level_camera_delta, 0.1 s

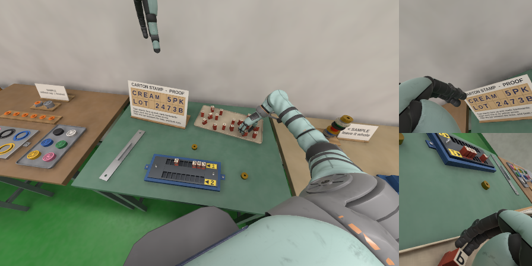R 261 534 452, 0 100 0, -97 0 -25, 26, tips 13 20 104, 20 59 105, 6 59 105. L -102 99 346, 0 100 0, 39 0 -92, 81, tips 13 10 103, 20 -89 104, 5 -89 105. Base. Head -23 47. Camera 570, 2 77 63, 100 -3 0

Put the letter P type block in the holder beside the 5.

R500500500500500500499t500501501i500499500m500499500 L500500500i500500500m500500500 B500500500
